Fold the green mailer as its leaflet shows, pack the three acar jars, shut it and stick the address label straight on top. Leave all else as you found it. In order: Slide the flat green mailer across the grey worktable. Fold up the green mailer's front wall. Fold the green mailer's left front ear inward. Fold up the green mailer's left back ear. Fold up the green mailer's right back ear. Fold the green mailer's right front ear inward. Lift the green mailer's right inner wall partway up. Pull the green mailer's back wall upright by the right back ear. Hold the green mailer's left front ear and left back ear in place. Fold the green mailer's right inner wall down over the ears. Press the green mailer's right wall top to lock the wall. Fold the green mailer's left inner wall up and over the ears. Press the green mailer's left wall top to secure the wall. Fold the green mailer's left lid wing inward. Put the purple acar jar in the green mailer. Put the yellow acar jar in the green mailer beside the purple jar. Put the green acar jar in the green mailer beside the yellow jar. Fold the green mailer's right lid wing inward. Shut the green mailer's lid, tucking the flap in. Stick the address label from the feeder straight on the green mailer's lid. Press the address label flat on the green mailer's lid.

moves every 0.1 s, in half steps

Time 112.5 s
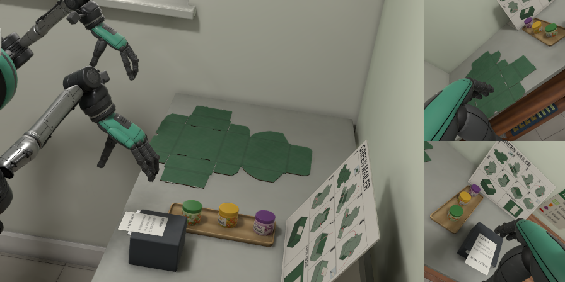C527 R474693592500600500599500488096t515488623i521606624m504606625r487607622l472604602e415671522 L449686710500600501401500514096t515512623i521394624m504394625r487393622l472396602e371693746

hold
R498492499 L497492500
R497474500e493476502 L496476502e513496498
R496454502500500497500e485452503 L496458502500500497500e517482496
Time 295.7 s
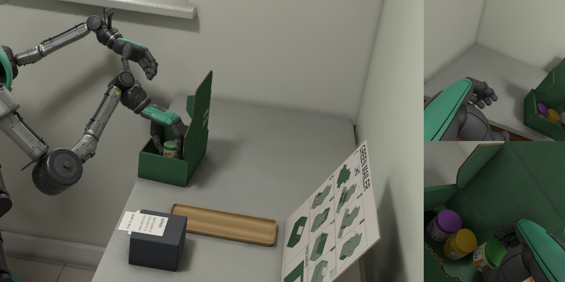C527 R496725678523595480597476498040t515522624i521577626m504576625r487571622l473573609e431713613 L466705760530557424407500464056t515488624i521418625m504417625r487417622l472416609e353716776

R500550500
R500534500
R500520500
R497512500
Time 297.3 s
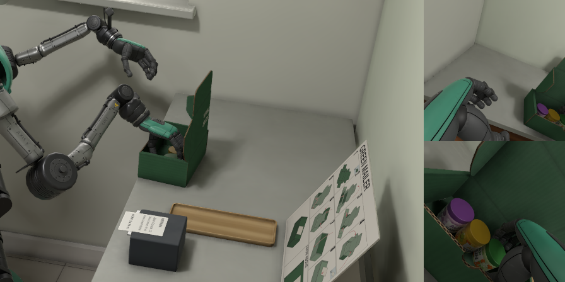C527 R496733678523595480597476498057t515512625i521583626m504584626r487583622l473583609e428715611 L466705760530557424407500464056t515488624i521418625m504417625r487417622l472416609e353716776

Rm500499500l500503500
hold
Ri500499500
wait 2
R500460500t500499500i500501500l500501500e515484504
R500424500t500498500i500502500m500501500r500502500l500502500e525474511
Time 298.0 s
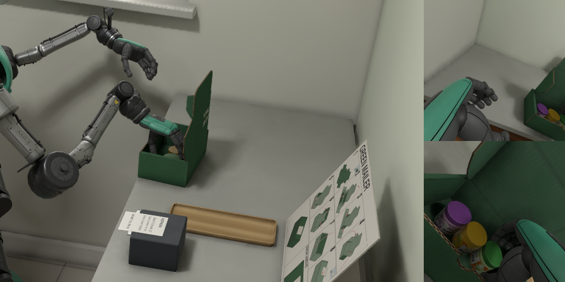C527 R496728678524595480597476498058t515511625i521583626m504583626r487584622l473586609e429715611 L466704760530557424407500464056t515488624i521418625m504417625r487417622l472416609e353716776

R500412500
R498432499499500502500
R500458500
R500484500
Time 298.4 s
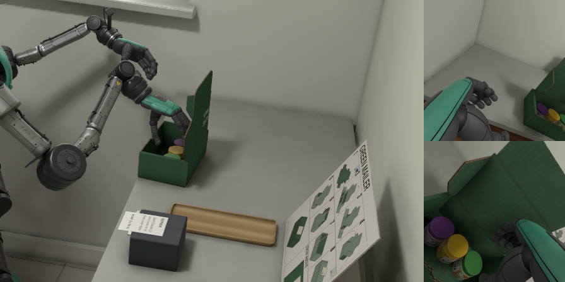C527 R495716678523595480597476499060t515509625i521584626m504584626r487585622l473587609e433710614 L466705760530557424407500464056t515488624i521418625m504417625r487417622l472416609e353716776

hold
hold
hold
R484490484512496505500
R470478467525490508500r500499500
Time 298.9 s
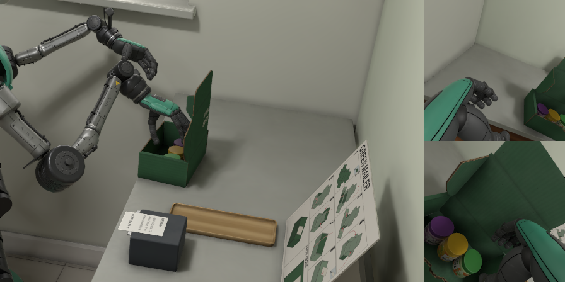C527 R494715676521597485598478499060t515509625i521584626m504584626r487585622l473587609e433711613 L466705760529557423407500464056t515488624i521418625m504417625r487417622l472416609e353716776

R462472458532488512500
R462472458532488512500
R463474461532488512500
R463474461531488510500l500499500
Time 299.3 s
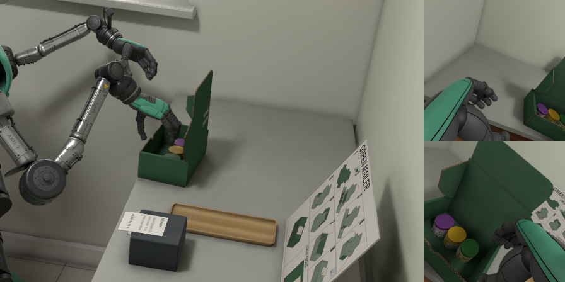C527 R485710669514598510599485504060t515509625i521584626m504584626r487585622l473587609e425713600 L466705760530557423407500464056t515488624i521418625m504417625r487417622l472416609e353716776

R463474461529488512500t500505500i500498500m500498500
R464474459531488513500t500501500i500499500m500499500e455508451
R464474459531490513500
R466476463528490510500
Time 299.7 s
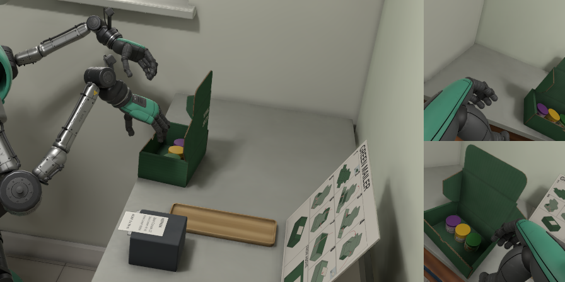C527 R477704661505595532599492510058t515511625i521583626m504583626r487585622l473586609e416715590 L466705760529557423407500464056t515488624i521418625m504417625r487417622l472416609e353716776

R480484478518494507500
R494494492
hold
hold
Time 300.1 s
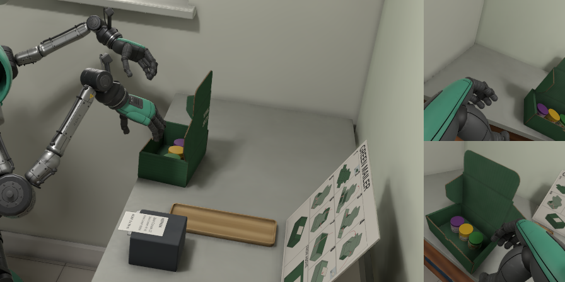C527 R475703660502593537599493511058t515511625i521583626m504583626r487585622l473586609e411717588 L466705760530557423407500464056t515488624i521418625m504417625r487417622l472416609e353716776

hold
R498500499
B501502497
B505507487
B511513472
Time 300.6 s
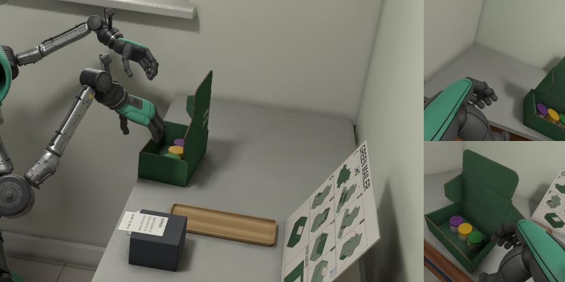C527 R475703659503593537599493510058t515511625i521583626m504583626r487585622l473586609e411717589 L467704759529557423406500465056t515488624i521418625m504417625r487417622l472416609e355716777

B518520458
B523525446
B528530435
B530533427
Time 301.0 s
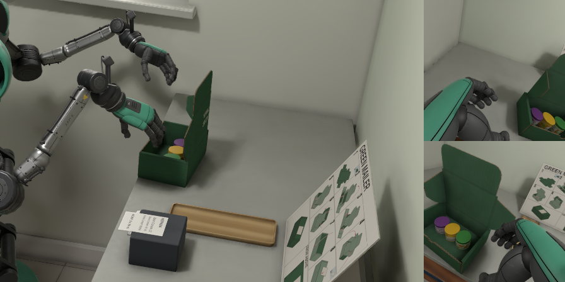C527 R477703652508593536600493495058t515511625i521583626m504583626r487585622l473586609e402717592 L483705753517557420402500479056t515488624i521418625m504417625r487417622l472416609e375716787

B532535424
B533534423
B532533425
B529531430
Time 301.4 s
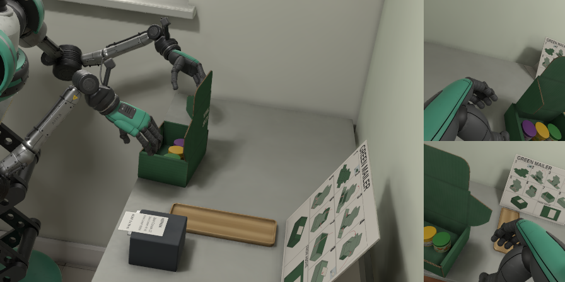C527 R477703642516593533596493474058t515511625i521583626m504583626r487585622l473586609e391717599 L505705739499557418400500501056t515488624i521418625m504417625r487417622l472416609e407716795

B525528439
B521523449
B516517462
B509511477
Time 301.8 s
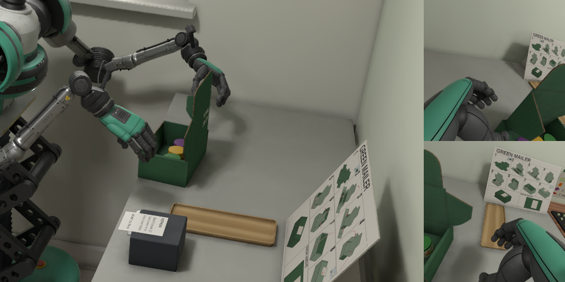C527 R476703635521593530591493459058t515511625i521583626m504583626r487585622l473586609e384717605 L519705726486557419401500517056t515488624i521418625m504417625r487417622l472416609e430716797

hold
hold
hold
hold
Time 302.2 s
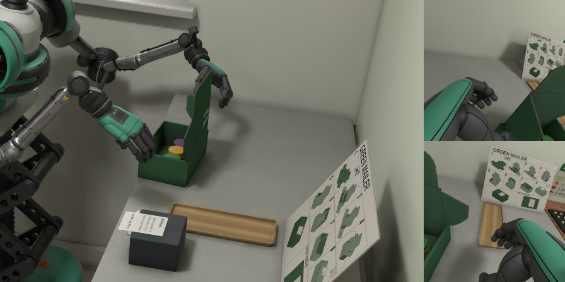C527 R475703634521593530590493458058t515511625i521583626m504583626r487585622l473586609e383717606 L519704724485557419402500518056t515488624i521418625m504417625r487417622l472416609e432716797

hold
hold
hold
hold
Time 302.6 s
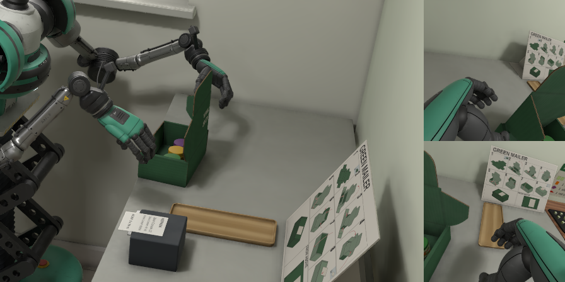C527 R475703634521593530590493458058t515511625i521583626m504583626r487585622l473586609e383717606 L520705725485557419402500518056t515488624i521418625m504417625r487417622l472416609e432716797

hold
hold
R534500497513496498500 L458490509504500498500i500501500m500501500r500501500
R568502497526490494500 L419482518507502498500l500501500
